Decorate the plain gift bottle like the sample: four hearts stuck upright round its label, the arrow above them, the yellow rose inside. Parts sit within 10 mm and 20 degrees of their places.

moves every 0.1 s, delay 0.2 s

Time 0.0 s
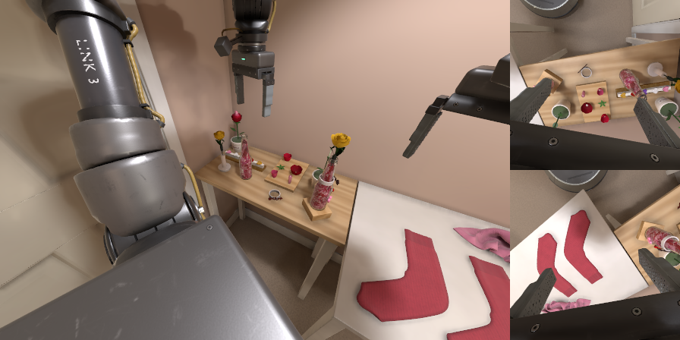C540 R573542297500600500441500581110e557475224 L497542366500600500441500581110e444477330 E554539

hold
L499507497500501499500
L498519493500502496500
L498530487500504492500
L499535480499506488500
L504526474499508485500
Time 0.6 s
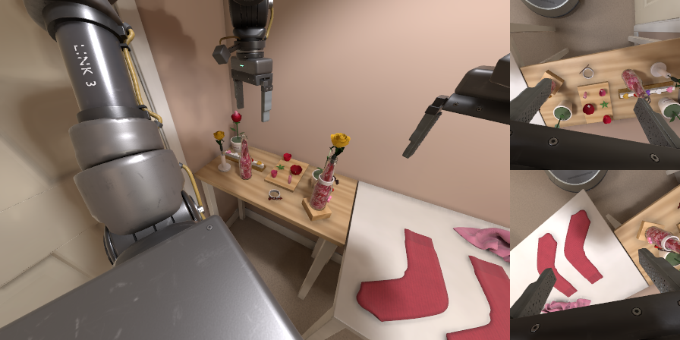C540 R573542297500600500441500581110e557475224 L496548364505600500443503582110e436482334 E554539

L510510470498509483500
L513488474498509483500
L513471481498507485500
L507467488498504492500
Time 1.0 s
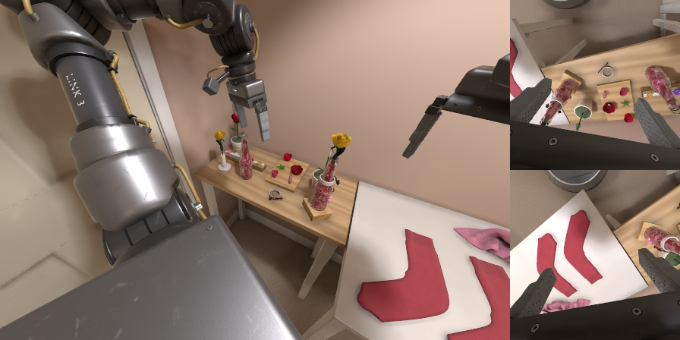C540 R573542297500600500441500581110e557475223 L499555354523597497453513587110e423492339 E554539

L500475489498500499500
L495488480498497505500
L496496467499495507500
L498500460500495508500
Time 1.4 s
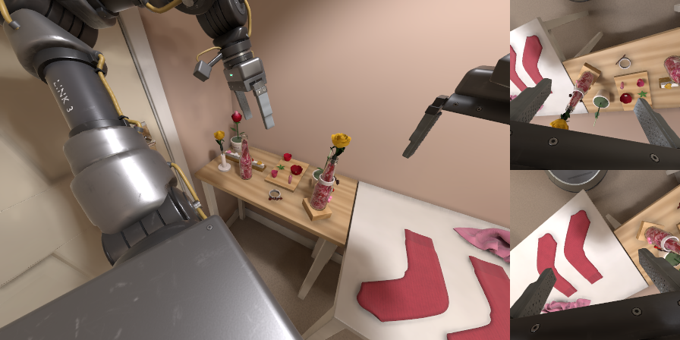C540 R573542297500600500441500581110e557475224 L501544349531595494458519588110e418494337 E554539

L500501461500496506500
L500501472499498504500
L501501486499499502500
hold
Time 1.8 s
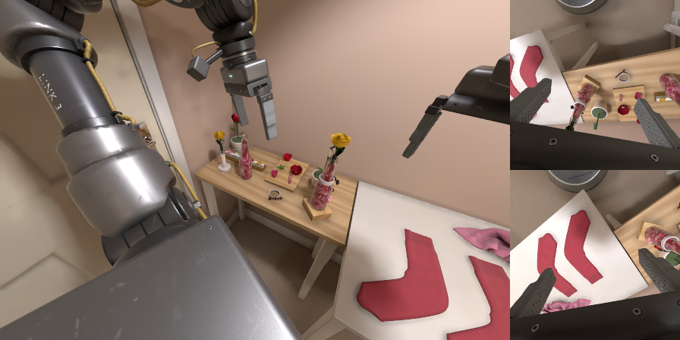C540 R573542297500600500441500581110e557475224 L500544335523597496451515586110e419489332 E554539

L500500500
hold
hold
B500500505
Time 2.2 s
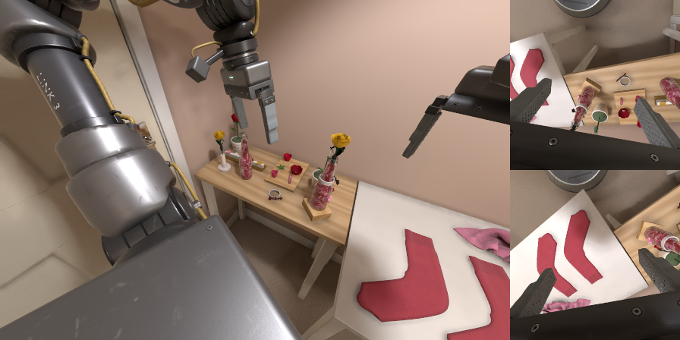C540 R573542297500600500441500581110e557475223 L500544333521598495450515585110e419488331 E554539

B500500513
B500500524
B500500532
B500500541
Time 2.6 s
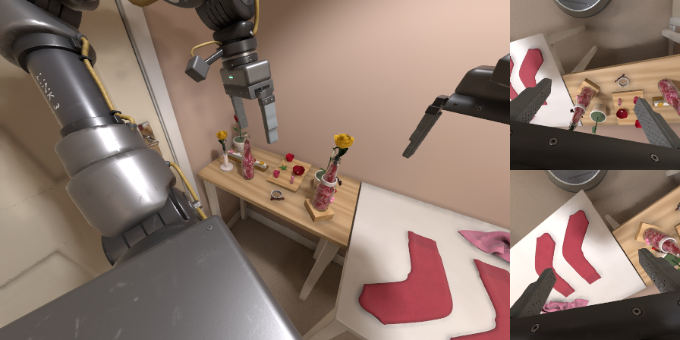C540 R573542297500600500441500581110e557475223 L500544333521598495450515585110e420488332 E554539

R499500500 L499500500 B500500549
R499500500 L499500500 B500500557
B500500563
B500500569
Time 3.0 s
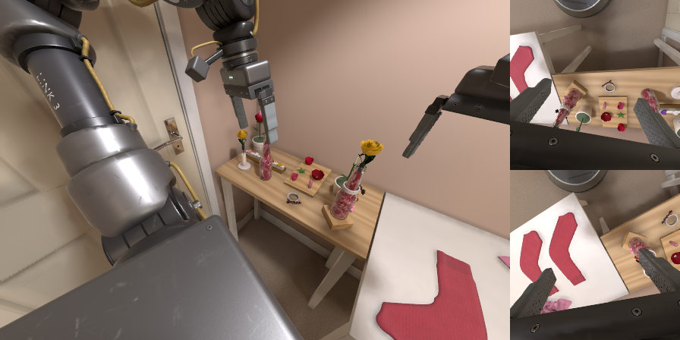C540 R573542297500600500441500581110e557475222 L500544333521598495450515585110e421488332 E554539

R499499500 B500500574
B500500578
B500500582
R500500500 B500500584
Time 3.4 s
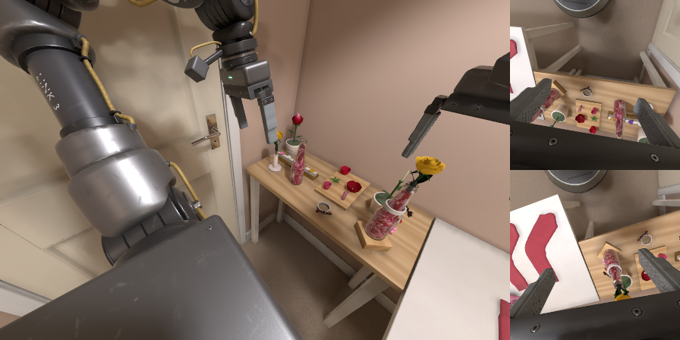C540 R573542297500600500441500581110e557475222 L499544333522598495450515585110e422488333 E554539

L499500500 B500500585
B500500585
B500500584
B500500583
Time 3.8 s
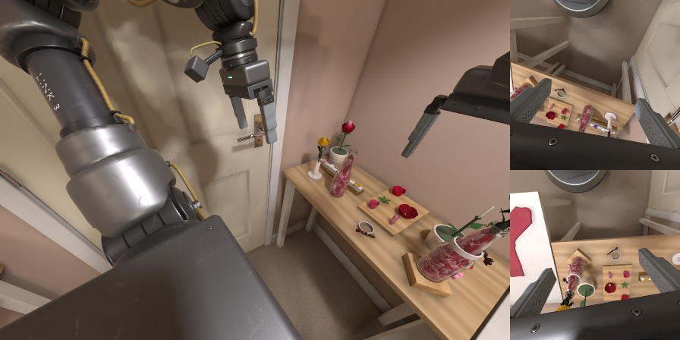C540 R573542298500600500441500581110e557475222 L499544333522598495450516585110e422488333 E554539

B500500580
B500500577
B500500572
B500500566
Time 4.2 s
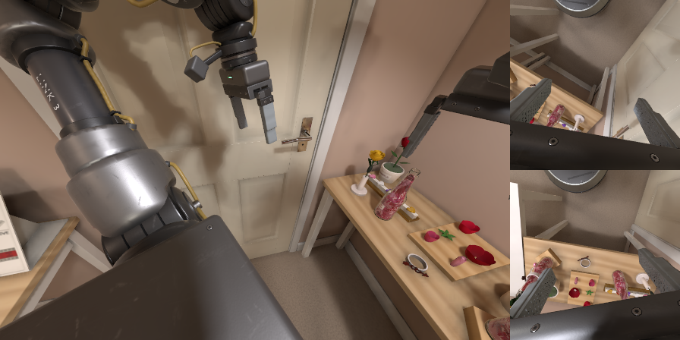C540 R573542298500600500441500581110e557475222 L499544333522598495450516585110e422489333 E554539

B500500561
L501499499 B500500553
B500500545
R501500499 B500500537
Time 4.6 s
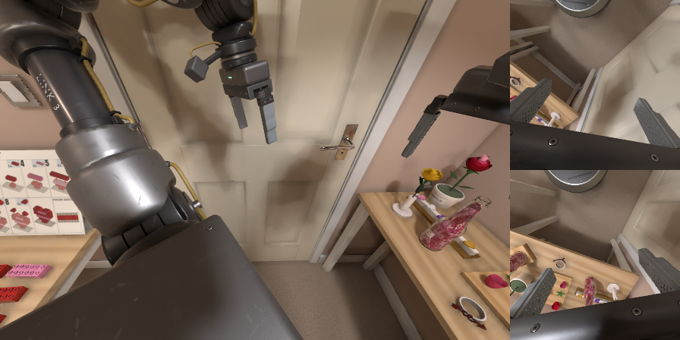C540 R573542298500600500441500581110e557475223 L499544333522597495450516585110e421489332 E554539

L501500499 B500500528
R501500499 B500500519
R501500499 B500500510
L502500500 B501500503
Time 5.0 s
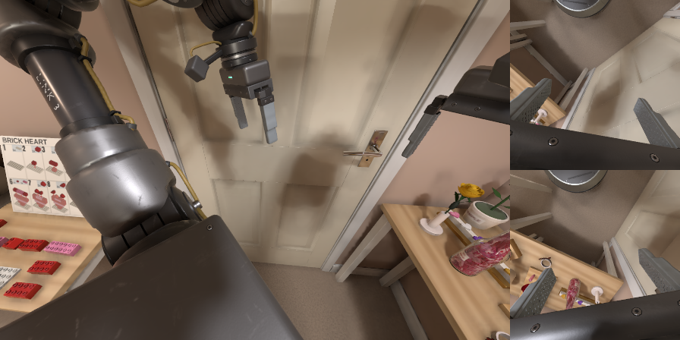C540 R573542297500600500441500581110e557475224 L500544333522597495450515585110e419488331 E554539

R501500499 B504500499
B505500499
L501500500
hold
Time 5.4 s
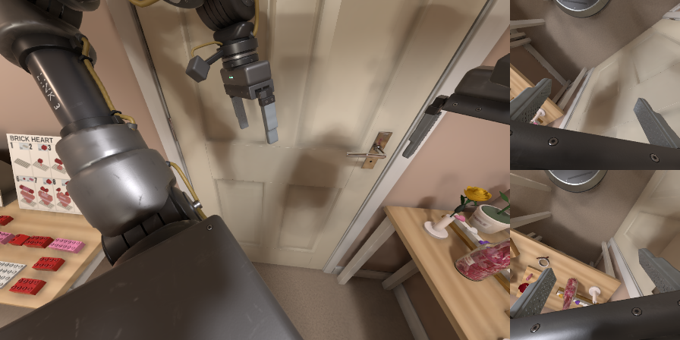C540 R573542297500600500441500581110e557475224 L500544333522598495450515585110e419488331 E554539

B502500500
hold
B504500499
B505500499
